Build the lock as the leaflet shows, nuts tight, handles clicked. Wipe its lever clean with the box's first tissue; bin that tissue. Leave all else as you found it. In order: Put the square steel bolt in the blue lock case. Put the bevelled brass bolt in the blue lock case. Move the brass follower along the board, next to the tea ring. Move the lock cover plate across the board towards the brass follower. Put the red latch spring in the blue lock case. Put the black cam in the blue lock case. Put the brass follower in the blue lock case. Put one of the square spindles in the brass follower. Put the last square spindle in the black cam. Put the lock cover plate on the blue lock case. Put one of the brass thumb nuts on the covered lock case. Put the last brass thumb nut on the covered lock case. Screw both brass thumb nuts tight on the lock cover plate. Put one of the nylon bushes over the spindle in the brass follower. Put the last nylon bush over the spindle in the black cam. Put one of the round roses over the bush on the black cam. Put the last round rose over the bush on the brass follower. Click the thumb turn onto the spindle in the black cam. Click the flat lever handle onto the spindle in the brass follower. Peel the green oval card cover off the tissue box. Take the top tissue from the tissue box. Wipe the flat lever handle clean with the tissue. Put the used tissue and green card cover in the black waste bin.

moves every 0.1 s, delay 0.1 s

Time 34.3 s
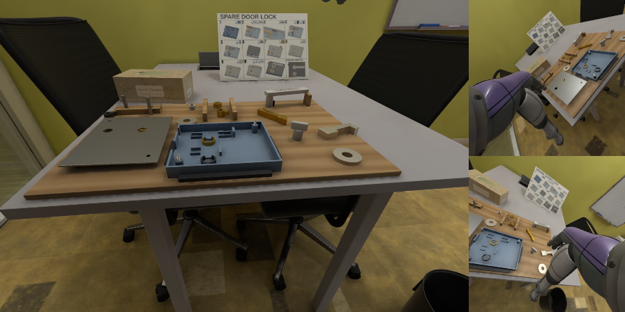C534 R523493311500600500525500597096t515488623i521606624m504606625r487607622e572489262 L413492298500600500475500403096t515512623i521394624m504394625r487393622e379496230 E514534

hold
R500501500 L500501500
Re502499500 Le498500500
Re503496499 Le496498500
R500501500e505494499 L500501500e494497500
Re506494499 Le492497500
Re506492498 L500501501e492497501
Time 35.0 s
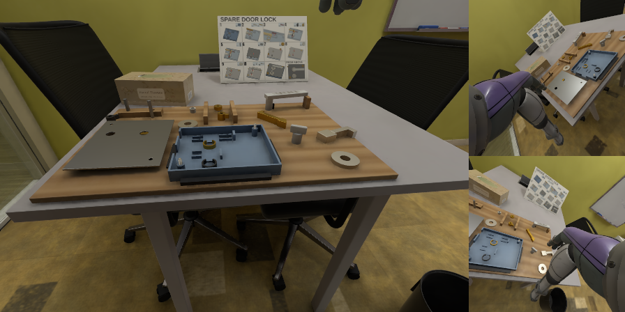C534 R523497313500600500525500597096t515488623i521606624m504606625r487607622e574491262 L413496299500600500475500403096t515512623i521394624m504394625r487393622e378499231 E514534

Re506491498 Le492497502
Re506491498 Le492497503
R500500500e505490497 L500500500e493498504
Re505491497 Le494500504
R500500501e504492498 L500500500e495500504
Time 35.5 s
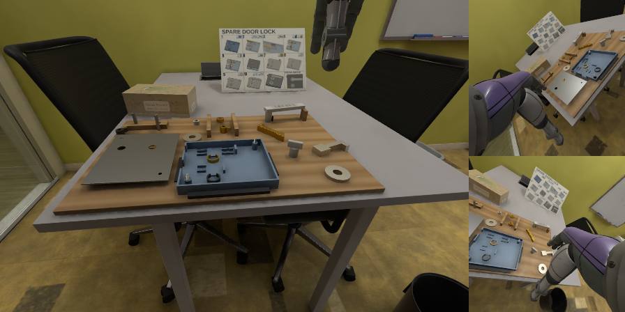C534 R524509316500600500525500597096t515488623i521606624m504606625r487607622e578498265 L414508303500600500475500403096t515512623i521394624m504394625r487393622e374510236 E514534

R500499500e503493498 Le496500504
R500499500e502495498 L500499500
hold
L500500500
hold
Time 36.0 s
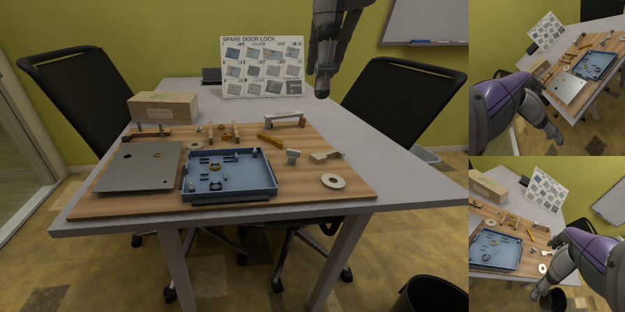C534 R525516319500600500525500597096t515488623i521606624m504606625r487607622e580502266 L415515305500600500475500403096t515512623i521394624m504394625r487393622e373516239 E514534

R500499499
hold
hold
hold
L501501500500501499500
L503503502500502498500
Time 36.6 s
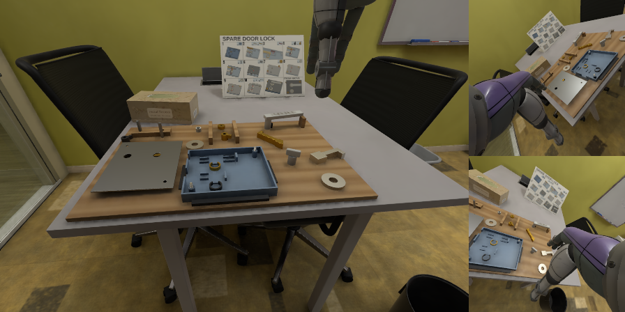C534 R525516318500600500525500597096t515488623i521606624m504606625r487607622e580502266 L415514305500600500475500403096t515512623i521394624m504394625r487393622e373516239 E514534

L505505503500504497500
L508506505500505495500e499516513
L513507506501507494500e501518519
L518506508501509495500e503517522
L523504508501511496500e505514525
